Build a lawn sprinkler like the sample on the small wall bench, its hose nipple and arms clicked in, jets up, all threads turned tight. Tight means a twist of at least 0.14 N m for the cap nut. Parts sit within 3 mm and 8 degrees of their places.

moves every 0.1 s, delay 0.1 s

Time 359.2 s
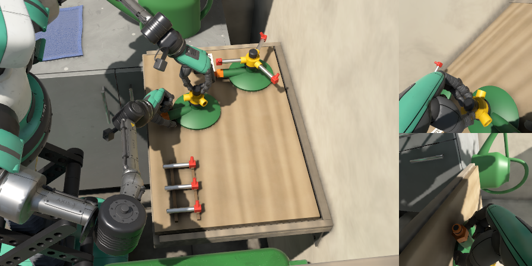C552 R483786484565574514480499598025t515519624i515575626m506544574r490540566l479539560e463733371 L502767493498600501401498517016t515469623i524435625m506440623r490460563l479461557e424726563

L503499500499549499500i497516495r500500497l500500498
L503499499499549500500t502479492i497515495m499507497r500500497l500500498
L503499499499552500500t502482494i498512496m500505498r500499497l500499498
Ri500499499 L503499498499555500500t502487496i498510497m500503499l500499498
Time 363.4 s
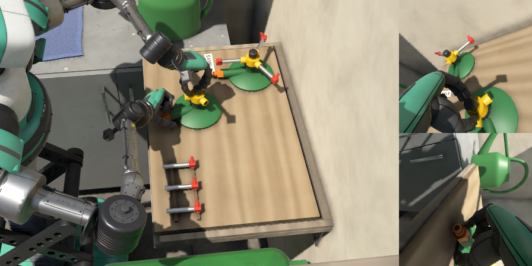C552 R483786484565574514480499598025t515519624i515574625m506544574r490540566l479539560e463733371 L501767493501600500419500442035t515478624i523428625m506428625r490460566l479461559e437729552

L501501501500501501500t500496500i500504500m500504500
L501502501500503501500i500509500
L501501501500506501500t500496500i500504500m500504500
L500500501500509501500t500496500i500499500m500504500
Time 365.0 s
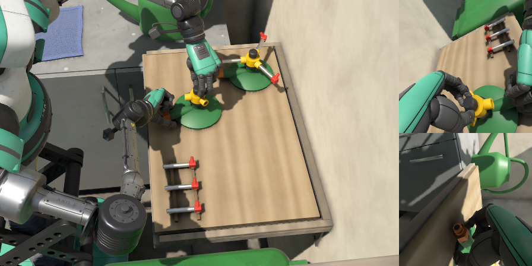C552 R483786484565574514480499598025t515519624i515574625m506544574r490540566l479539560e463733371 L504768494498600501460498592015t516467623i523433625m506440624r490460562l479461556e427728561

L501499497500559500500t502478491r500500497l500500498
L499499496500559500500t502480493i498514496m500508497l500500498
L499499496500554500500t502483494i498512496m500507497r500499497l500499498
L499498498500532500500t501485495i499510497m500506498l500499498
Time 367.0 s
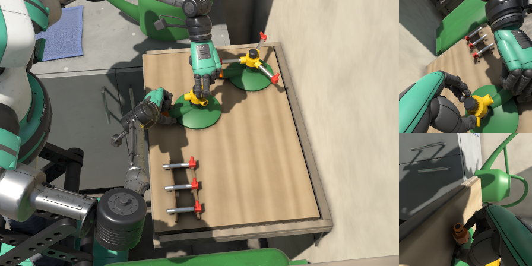C552 R483786486562575525463500593017t516528624i515576625m506544574r490540566l479539560e465727370 L504767494499600501468498595034t515477624i524426625m506430625r490460559l478460553e428727560

Rt500507498i501490499m500500498r500500498l500500498 L497500500499451499500t500501500m500499501r500500502l500500502
Rt501516495i502482496m500500497r500500497l501500497 L497500500499451500500r500500502
Rt501520493i502480495m500500497r500500497 L497500500500449500500r500500502l500500502
Rm500500497r500500497l501501497 L498500500500446500500r500500502l500500502
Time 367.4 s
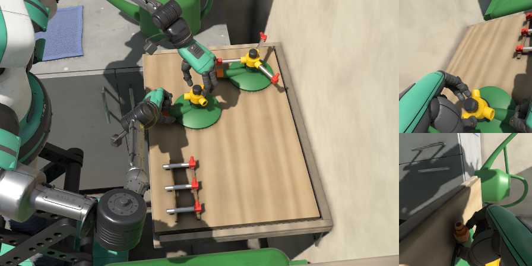C552 R483786486562575525463500593010t516532623i516569625m506543573r490540564l479539558e465727370 L502767494500600500412500548035t515478624i524428625m506428625r490460563l478461557e421725565

Rm500500497r500500497 L498499499500444500500r500500502
Rm500500497r500500497l500500498 L498500498500442500500
Ri502483495m500500497r500500497l500500498 L499500498501446500500l501500501
L499500499501467500500
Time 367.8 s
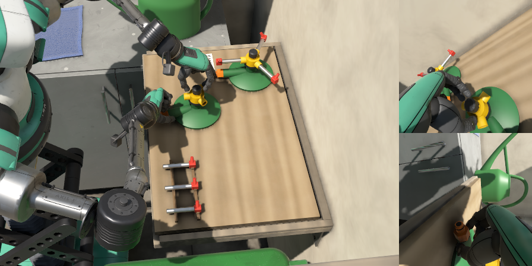C552 R483786486562575525463500593008t516533623i515569625m506544569r490540561l479540555e465727370 L502767494500600499405500468035t515478624i524428625m506428626r490460565l478461559e431728558

Rm500500497r500501497l500501498
hold
Rm500500497l500501498
Rm500501498r500501499
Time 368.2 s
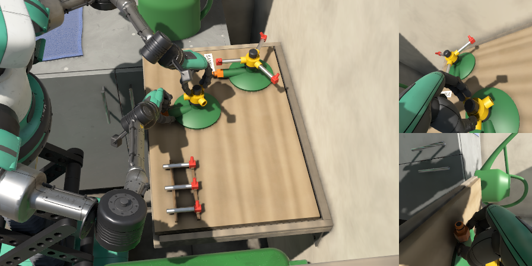C552 R483786486562575525463500593008t516533623i515569625m506544565r490541558l478540552e465727370 L501767494501600500418501442035t515478624i524428625m506428626r490460566l479461559e437730552

L500500499
L500501499
Rm500501499r499501499l500501500
hold
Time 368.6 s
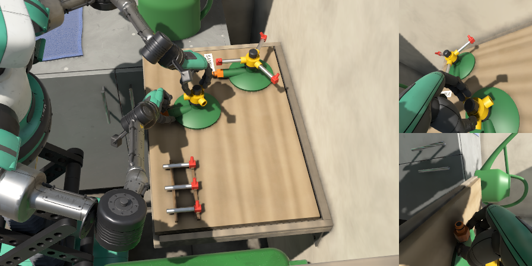C552 R483786486562575525463500593009t516533623i515569625m506545563r490542557l478541551e465727370 L502767493501600500418501442035t515478624i524428625m506428626r490460566l479461559e437730552

hold
L499499499500500501500t500497500i500504500m500504500
Lt500496500i500505500m500506500
Lt500496500i500505500m500506500
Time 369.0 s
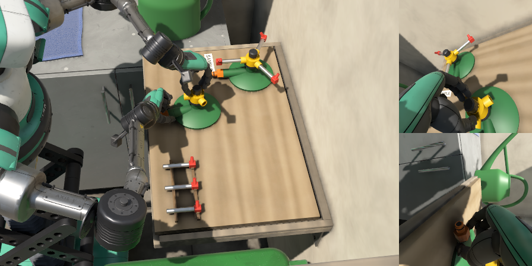C552 R483786486562575525463500593009t516533623i515569625m506545562r490543556l478542551e465727370 L501767493500600500418500442032t515477624i524430625m506430626r490460566l479461559e437730552

L500500500500501500500t500496500i500505500m500506500
Li500501500m500506500
Lt500497501m500506500
L499500499500501500500t500496500m500506499
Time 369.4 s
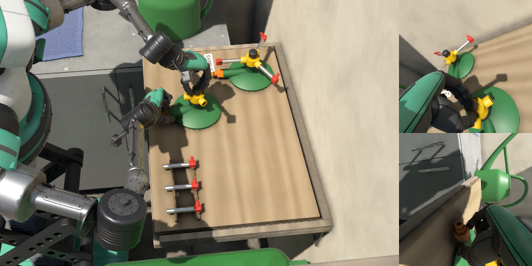C552 R483786486562575525463500593009t516533623i515569625m506545562r490543556l478542551e465727370 L501767493500600500418500443022t515472624i524433626m506438626r490460566l479461559e437730552

Lt500495500m500506500
Lt501494498i499505499m500504498
Lt502481494i498512497m499509495r500499498l500500498
Lt504469487i498518494m499515491r500500497
L500499500500501500500t504466484i498520493m499516491r500500497l500500497
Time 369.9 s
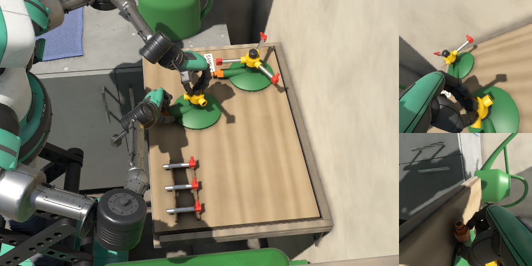C552 R483786486562575525463500593009t516533623i515569625m506545562r490543556l478542551e465727370 L501767493500600500417500444017t515469624i524434626m506441625r490460565l479461559e437730552

Lt506467484i497521492r500500497
Lt506467484i496521492m499514493r500500497l501499498
Lt507469485i495523491r500500497l501499498
Lt508468485i496525491m499506498r500500497l500499498
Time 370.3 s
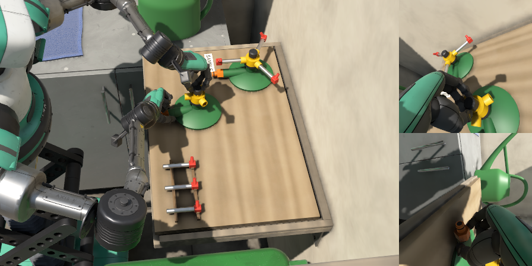C552 R483786486562575525463500593009t516533623i515569625m506545562r490543556l478542551e465727370 L501768493500600500417500444005t513464622i525434625m506454619r490460561l479460556e437730552

R499500500 L501499500499513500500t508466483i496526490m499507497l500500498
L501499501499536500500t508465482i496527490m500507497r500499497l500500498e473491524
Rt500516495i503482495 L500498502499539500500t509465482l500499498
L500498502500521499500i494528489m500508496
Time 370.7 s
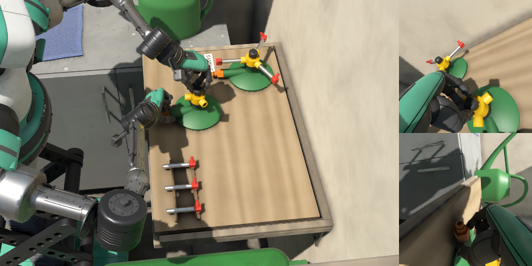C552 R483786486562575525463500593009t516533623i515569625m506545562r490543556l478542551e465727370 L502768493500600500406499466004t512464623i526434626m505455619r490460558l479460553e432729557

L500498500500506499500t510465482i492529489r499499499l500499499
Lt510467484i490527489l500499499
Lt510474489i491524491m500505498r500499499l500499498
Lt508476491i500524492m500502499r500499499
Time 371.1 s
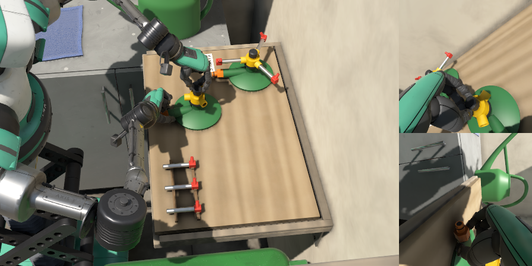C552 R483786486562575525463500593010t516532623i515568625m506545562r490543556l478542551e465727370 L502767494500600500401500484004t513464623i521433626m505456620r490458556l478458552e428728560

L500499501500504501500t507471487i501526491m500503498r500498499
L500499500500524501500t506468485i498528490m499505497
L500500500500542501500t505469486m499504497
L500499500499533500500t505475489i493526490m499502498
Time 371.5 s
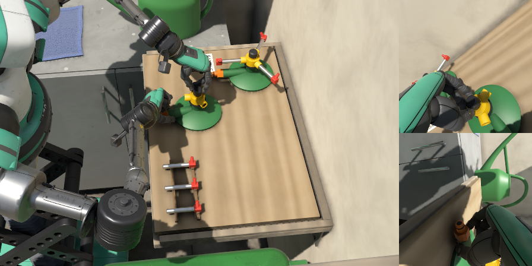C552 R483786486562575525463500593010t516532624i515568625m506545562r490543556l478542551e465727370 L502767494500600500400499491003t516464624i526433627m506457620r490457555l478458550e425727562

L499499500499514499500t506472487i491528489m499504497l500500501
Lt507468484i491530487m499506496
Rt499517494 Lt508465481i490531486m499507495
L498500498500502501500i488531486
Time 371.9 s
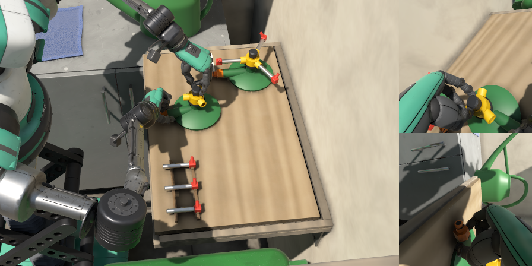C552 R482786486561575525463500593009t516532623i515568625m506545562r490543556l478542551e465727370 L502767494500600499404500528001t514462623i531435626m505457620r490456555l478458550e421726564

L499501498500515501500t509465481i493533486m500508495
L500501497500529501500
L500501498500524501500
L499501498500511500500
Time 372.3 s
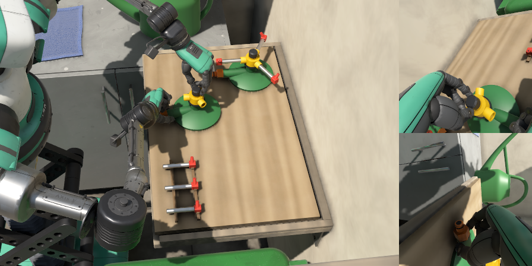C552 R482786486561575525463500593009t516533623i515568625m506545562r490543556l478542551e465727370 L502767494500600500412500548001t515462624i527433627m505458619r490456555l478458551e420726565

hold
hold
L499502498501518501500t509465481i492534485e504498498
L500502498501534501500
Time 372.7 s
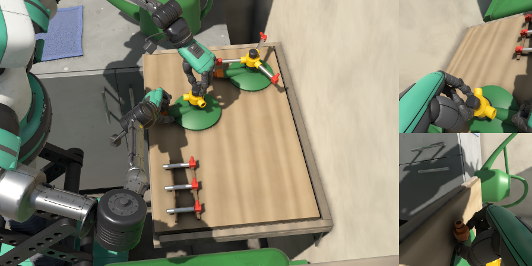C552 R482786486561575525463500593009t516533623i515568625m506545562r490543556l478542551e465727370 L503767494500600499417501556001t515462623i527434627m505459619r490456555l478458551e420726565

L500501499500526501500
L499501499
Rt498517494 L498501499500502501500
L498501498500501501500
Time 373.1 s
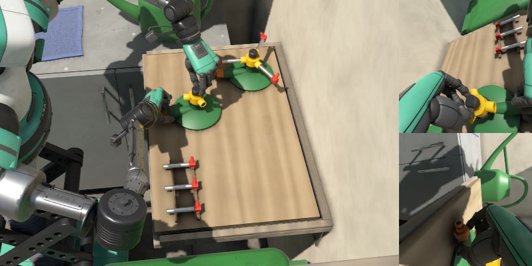C552 R482786486561575525463500593009t516533623i515569625m506545562r490543556l478542551e465727370 L503767494500600500439500579001t516463624i523433627m505460619r490456555l478458551e423726563

hold
L498501499501504501500
L499502499501522501500
L500502498501541501500
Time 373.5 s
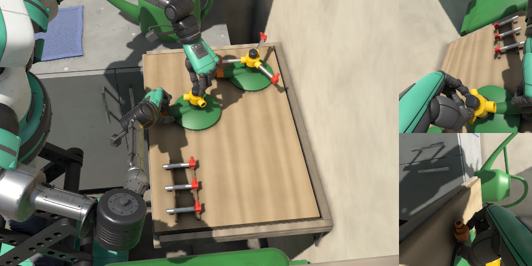C552 R482786486561575525463500593009t516533623i515569625m506545562r490543556l478542551e465727370 L503767494500600499441500581001t516463624i523433627m505460618r490456555l478458551e423726563

L500502498500535501500
L499501498500516500500t507465482i496534486
hold
L496501499501501501500
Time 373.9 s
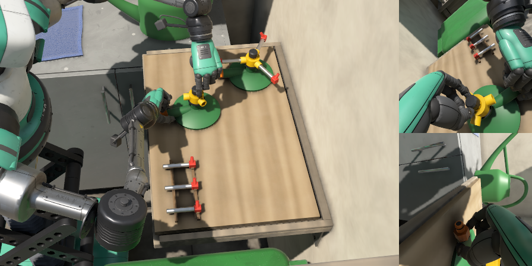C552 R482786486561575525462499593009t515533623i515569625m506545562r490543556l478542551e465727370 L504767493500600499479501598001t516463624i524433627m505461618r490456555l478458551e430729558

hold
L498502499501502501500
L499503499501520501500
L499503498501541501500e530501475
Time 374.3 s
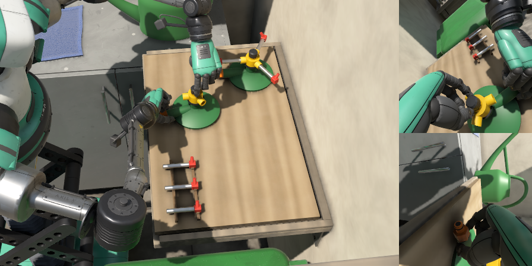C552 R482786486561575525462500593009t515533623i515568625m506545562r490543556l478542551e464727370 L504767493500600500481500598000t515463624i527434627m505461618r490456555l478458551e430729558

L499502497501536501500
L499502498501517501500
hold
L497501501t508464482i492533485
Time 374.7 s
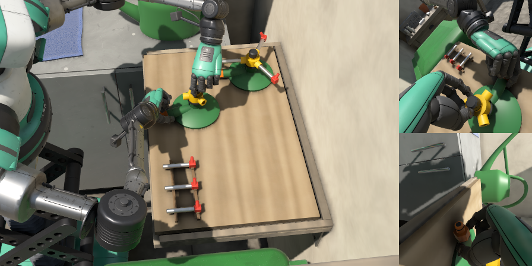C552 R482786486561575525462499593009t515533623i515569625m506545562r490543556l478542551e465727370 L505768493500600500523500597000t515463624i527434627m505461618r490456555l478458551e439729550

L497501500501501501500
L498502499501519501500
L499502497501541500500
L499501497500536500500
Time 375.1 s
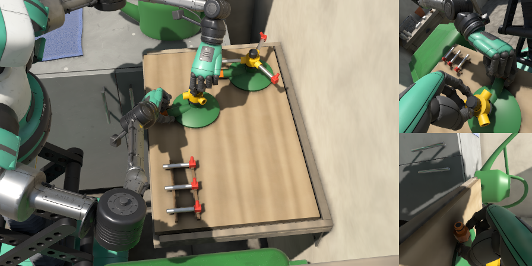C552 R482786486561575525462500593009t515533623i516568625m506545562r490543556l478542551e465727370 L504768493499600500534500594001t515463624i526434627m505461618r490456555l478458551e442729548

L499501499501517501500
hold
L498501501
hold
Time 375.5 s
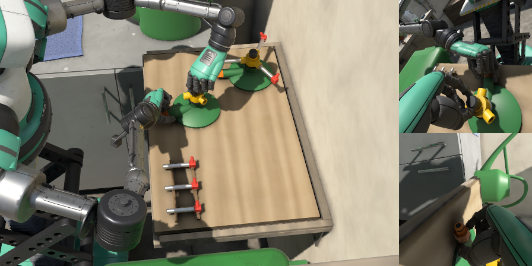C552 R483786486561575525462499593009t514533623i516568625m506545562r490543556l478542551e465727370 L505768492499600500562500578000t516463624i526434627m505461618r490456555l478458551e448728540

L499501500500503500500
L499501501500507499500
L499500501500506499500t509465481i493534484
hold
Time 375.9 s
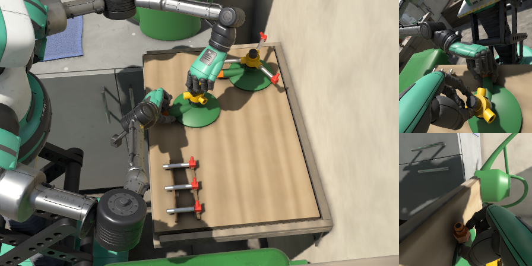C552 R483786486561575525462500593009t514533623i516568625m506545562r490543556l478542551e465727370 L505768492500600500566501575000t516463624i526434627m505461618r490456555l478458551e448728540

hold
hold
Rt502517494 Lt508469486i495529488m500503498
Lt503487495i498513496m500501499
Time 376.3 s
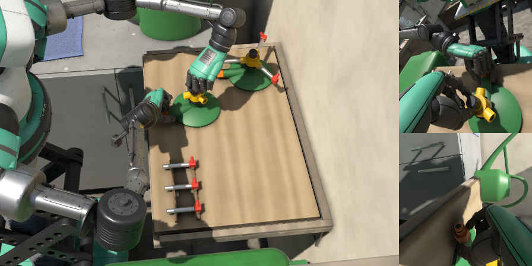C552 R483786486561575525462500593009t514532623i516568625m506545562r490543556l478542551e465727370 L504768492500600500568501574000t516463624i525434627m505461618r490456555l478458551e449728539

Lt500501500i501500500m500499500
Li502499500
Lt499501500i501499500m500498501
Lt500501500i500499500m500497501
Lt500503499i500497499m500494501
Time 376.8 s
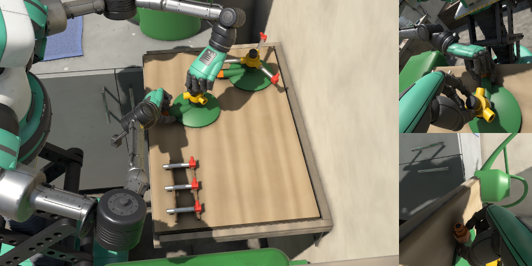C552 R483786486561575525462500593009t514532623i516568625m506545562r490543556l478542551e465727370 L504768492500600500568500574005t516466624i524431627m505460618r490456555l478458551e449728539

Lt499509499i499494498m500480504r500501502l501502503
Lt499516499i499490498m500474505r500502506l501502505
Lt499512500i500494499m501476505r500502504l501502506
Lt500506501i500499500m501486503r500502506
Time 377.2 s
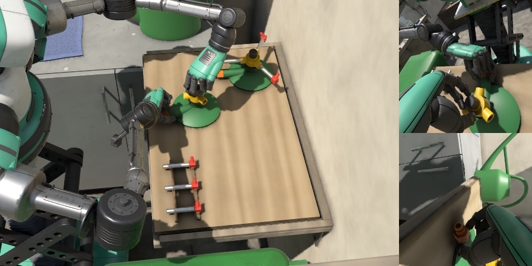C552 R483786486562575525462500593009t514532623i516568625m506545562r490543556l478542551e465727370 L504768493500600500567500574026t515474624i524425625m505442622r490458558l478459553e449728539

Li500504501r500501505
Li500504500m500497500r500501505l500500502
Lt500499500m500498500r500500502
Lr500500501
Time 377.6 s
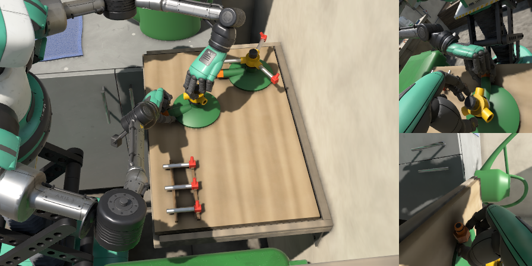C552 R483786486562575525463500593009t514532623i516568625m506545562r490543556l478542551e465727370 L504768493500600500567500574039t515481625i524426626m506428625r490460565l479460558e449728539

L499499500l500501501
hold
hold
L499499498500498500500t500498500i500501500m500501500
L498499497500493500500t500496499l501500500
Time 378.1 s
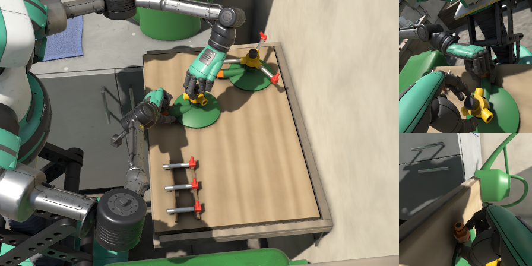C552 R483786486562575525463500593009t515532623i515568625m506545562r490543556l478542551e465727370 L504768493500600500567500574039t515480624i524427625m506426625r490460566l478461559e449728540

L498500498500483500500t501490498i499504499m500504499r500500498l501500499e490500515
Rt502517494 L499500500500473500500t500498500i500501500m501500500r499500500l501500500
L500499503500461499500t500503501m500500501r500500501
L500499503500452499500m500499501r500500501l500500501
